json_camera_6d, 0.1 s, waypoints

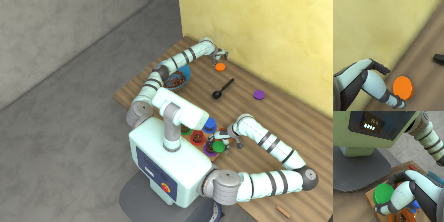R 240 164 1271, 3 72 69, -91 -27 32, 53, tips 13 6 104, 18 71 105, 4 72 105. L 318 -291 1618, 13 54 83, -82 53 -22, 72, tips 12 4 104, 17 -79 107, 4 -83 105. Base. Camera 1292, -13 -54 -83
{"right": {"position": [0.240, 0.164, 1.271], "rotation": [-0.422, 0.637, -0.646, -0.906, -0.272, 0.324], "gripper": 0.053, "thumb": [0.013, 0.006, 0.104], "index": [0.018, 0.071, 0.105], "middle": [0.004, 0.072, 0.105]}, "left": {"position": [0.318, -0.291, 1.618], "rotation": [0.558, 0.655, -0.510, -0.820, 0.530, -0.216], "gripper": 0.072, "thumb": [0.012, 0.004, 0.104], "index": [0.017, -0.079, 0.107], "middle": [0.004, -0.083, 0.105]}, "base": [0.000, 0.000, 0.000]}

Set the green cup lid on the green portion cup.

{"right": {"position": [0.184, 0.123, 1.307], "rotation": [-0.443, 0.638, -0.630, -0.896, -0.296, 0.331], "gripper": 0.038, "thumb": [0.014, 0.016, 0.104], "index": [0.018, 0.065, 0.105], "middle": [0.004, 0.070, 0.105]}, "left": {"position": [0.317, -0.291, 1.618], "rotation": [0.558, 0.655, -0.510, -0.820, 0.530, -0.215], "gripper": 0.073, "thumb": [0.012, 0.004, 0.104], "index": [0.018, -0.083, 0.105], "middle": [0.004, -0.083, 0.105]}, "base": [0.000, 0.000, 0.000]}
